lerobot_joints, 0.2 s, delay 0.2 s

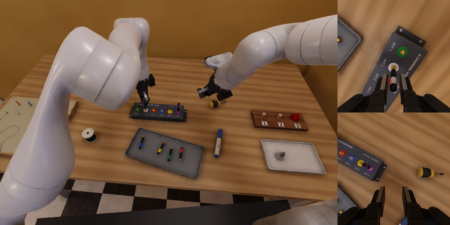R joints 7 9 -13 115 4 29 -3, 500 -178 192, 44 16 -89, 34 -94 0, 27. L joints 51 48 50 74 -36 74 -111, 564 72 99, 0 0 -100, 94 34 0, 18. Camera 50 -4 670, 61 -4 -79, -7 -100 0
{"right_j1.pos": 7.1, "right_j2.pos": 9.0, "right_j3.pos": -12.9, "right_j4.pos": 115.1, "right_j5.pos": 4.0, "right_j6.pos": 28.5, "right_j7.pos": -2.8, "right_grip.pos": 32, "left_j1.pos": 51.4, "left_j2.pos": 48.4, "left_j3.pos": 49.6, "left_j4.pos": 74.0, "left_j5.pos": -36.4, "left_j6.pos": 73.6, "left_j7.pos": -111.5, "left_grip.pos": 21}

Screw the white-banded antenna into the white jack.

{"right_j1.pos": 7.1, "right_j2.pos": 8.9, "right_j3.pos": -12.9, "right_j4.pos": 115.2, "right_j5.pos": 4.0, "right_j6.pos": 28.5, "right_j7.pos": -2.7, "right_grip.pos": 32, "left_j1.pos": 56.8, "left_j2.pos": 54.2, "left_j3.pos": 65.1, "left_j4.pos": 74.2, "left_j5.pos": -48.3, "left_j6.pos": 80.2, "left_j7.pos": -126.7, "left_grip.pos": 20}
